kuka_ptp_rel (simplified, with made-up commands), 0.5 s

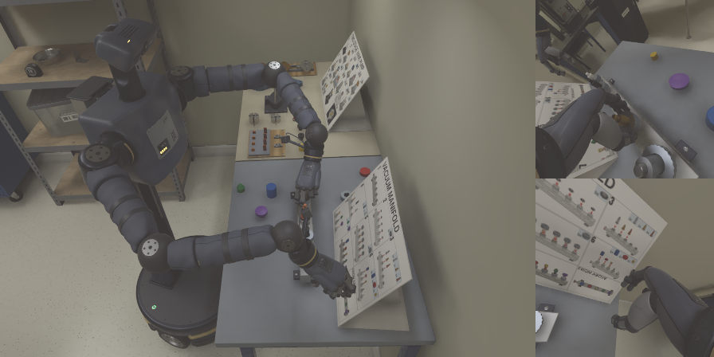R joints 77 34 -67 63 58 -64 26, 739 -263 152, 0 0 -100, 100 3 0, 58, tips 15 11 124, 24 83 125, 6 84 125, -10 40 66, -21 39 60. L joints 88 34 -101 81 120 -51 -55, 563 77 87, 0 0 -100, -3 100 0, 38, tips 17 -20 124, 23 -72 126, 6 -72 126, -10 -43 56, -22 -42 51. Torso joints 716. Base. Camera 833 -791 1062, -30 65 -69, 93 35 -7

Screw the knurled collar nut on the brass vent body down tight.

R: PTP_REL {A1 0.01, A2 -0.07, A3 0.00, A4 -0.16, A5 0.03, A6 0.04, A7 -0.09}
R: GRIP(57.9)
L: PTP_REL {A1 -0.06, A2 -0.11, A3 0.03, A4 -0.20, A5 0.04, A6 -0.06, A7 -0.08}
L: GRIP(48.4)
L: SET_thumb({thumb_x 0.3, thumb_y 15.0, thumb_z 2.1})
L: SET_index({index_x 0.2, index_y -11.1, index_z 1.2})
L: SET_middle({middle_x 0.1, middle_y -10.0, middle_z 1.3})
L: SET_ring({ring_x 0.1, ring_y 0.2, ring_z 3.1})
L: SET_little({little_x -0.3, little_y 2.0, little_z 4.0})
